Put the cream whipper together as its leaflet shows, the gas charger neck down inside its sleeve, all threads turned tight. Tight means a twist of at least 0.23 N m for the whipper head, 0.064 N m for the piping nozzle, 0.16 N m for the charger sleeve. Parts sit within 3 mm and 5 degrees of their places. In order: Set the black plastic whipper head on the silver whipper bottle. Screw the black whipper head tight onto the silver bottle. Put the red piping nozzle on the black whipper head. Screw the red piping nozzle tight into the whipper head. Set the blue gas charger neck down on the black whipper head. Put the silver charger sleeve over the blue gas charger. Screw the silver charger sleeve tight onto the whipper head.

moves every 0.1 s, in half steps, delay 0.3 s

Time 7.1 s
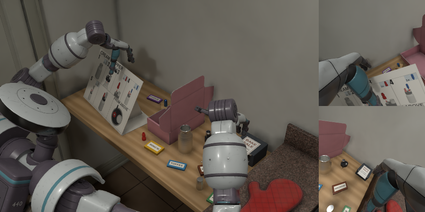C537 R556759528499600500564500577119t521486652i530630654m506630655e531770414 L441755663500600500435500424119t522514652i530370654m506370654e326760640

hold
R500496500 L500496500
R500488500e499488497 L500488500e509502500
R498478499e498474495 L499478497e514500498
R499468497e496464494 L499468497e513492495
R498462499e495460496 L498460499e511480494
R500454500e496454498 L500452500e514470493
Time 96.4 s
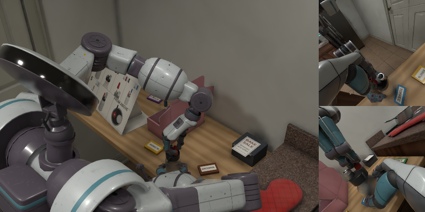C537 R500809541510538592599500490060t521516653i529596655m506596654e552739446 L503780538503600508586493550007t521458653i533429655m509431654e429682570

L500498500500494500500m500498500
L500486500500454500500t500501500i500499500e475500510
L502474499497410499500t500503500i500497500m500497500e446500520
L501474502496388498500t500505500i500493500m500494500e421500527
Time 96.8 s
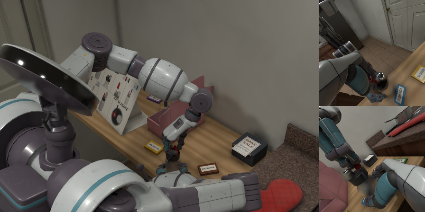C537 R500809542510538592599500490060t521516653i529596655m506596654e552739446 L503780538503600507587493549010t521459653i533428655m509430654e430682570

L501480504496386498500t500503500i500495500m500494500e410500527
L501490504498386497500t501500500e399500525
L502494503497386495500t500498500e392496523
L501498502497386495500
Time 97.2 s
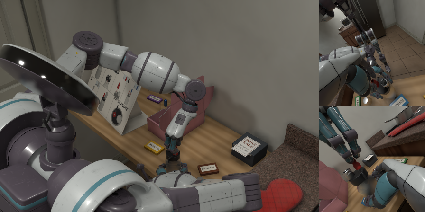C537 R501809542509538592599500490060t521516653i529596655m506596654e552739446 L503776538498600508542494590019t521463653i533423655m509425654e421682573

L498500501497388495500e396478510
L498496501498402494500
L500494500500416493500e437450500
L500500500500424493500
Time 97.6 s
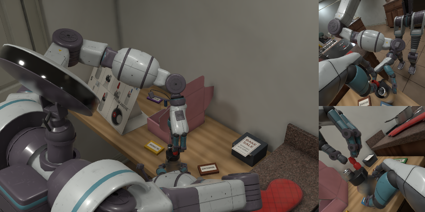C537 R500809542509538592599500490060t521516653i529596655m506596654e552739446 L504775539493600504463494593020t521462653i533421655m509422654e401681578

L500500500501440494500e480438492
L500496500499454496500
L500498500501462497500e510434486
L500500500501464497500
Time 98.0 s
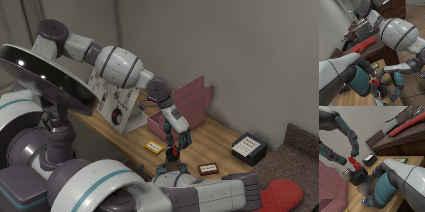C537 R500809541509538592599500490060t521516653i529596655m506596654e552739446 L503775539494600500417495556020t521462653i533421655m509422654e389671578

L500498500501464497500e519442485
L499498498502464499500e499480496
L496500498502460499500e471534510
L498500501501454497500e450580519
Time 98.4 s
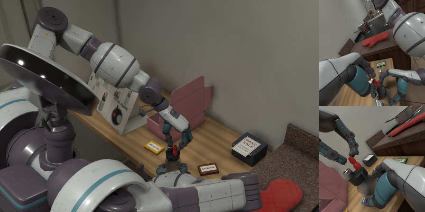C537 R500809542510538592599500490060t521516653i529596655m506596654e552739446 L504775539496600498405496531020t521462653i533421655m509422654e390658575

L499500503501448497500e450598519
L499498503501448497500
L501498502503440498500
L502500499503426498500
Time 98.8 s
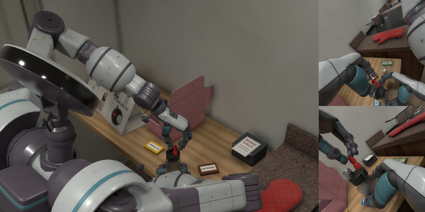C537 R501809541509538592599500490060t521516653i529596655m506596654e552739446 L503775538496600497400496501020t521462653i533421655m509422654e386662576

L501500497503414498500e542542505
L501498497503402498500
L502498499504392499500e604526497
L501500497503390501500e620522488
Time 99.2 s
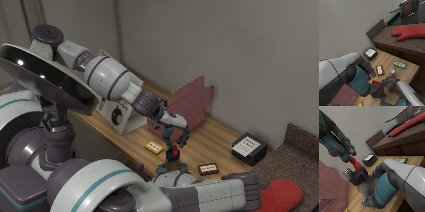C537 R500809541509538592599500490060t521516653i529596655m506596654e552739446 L503775539499600496411497455020t521462653i533421655m509422654e383676578

L502500496504390502500e629514483
L500506493503390505500e628518475
L499514496503388505500e621532471
L499520496502388506500e614506466
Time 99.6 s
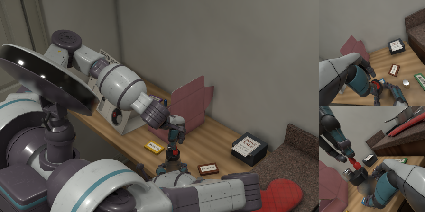C537 R500809542510538592599500490060t521516653i529596655m506596654e552739446 L504774539502600497466498406020t521462653i533421655m509422654e400682578

L499528496502390506500e613464460
L502514499502422506500e582450468
L501504497e539474483
L496500498501492504500e513496494
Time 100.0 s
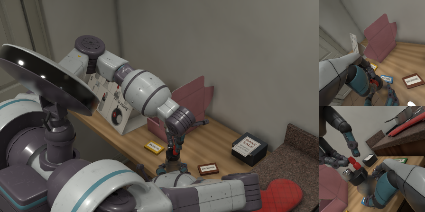C537 R500810542510538592599500490060t521516653i529596655m506596654e552739446 L503778539502600499543498410020t521462653i533421655m509422654e422686573

L497496499
L497500499498500501500
hold
L502500499
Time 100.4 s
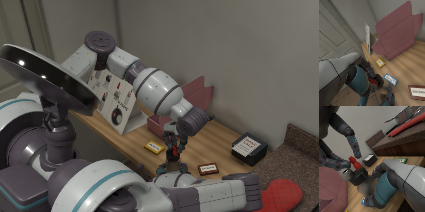C537 R501809541510538592599500490060t521516653i529596655m506596654e552739446 L504779539501600501565500424020t521462653i533421655m509422654e433680569

hold
hold
L500500500500502500500t500497500i500504500m500502500
Lt500494500i500506500m500504500
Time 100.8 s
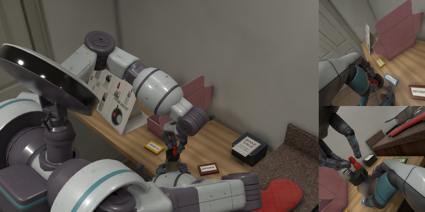C537 R500809542509538592599500490060t522516653i529596655m506596654e552739446 L504779539500600500564500424020t521462653i533421655m509422654e433680569

L500498500i500506500m500504501
Lt500495500i500506500m500505500
Lt500500499i500506500m500500499
L500500500500508500500t500500499m500499499
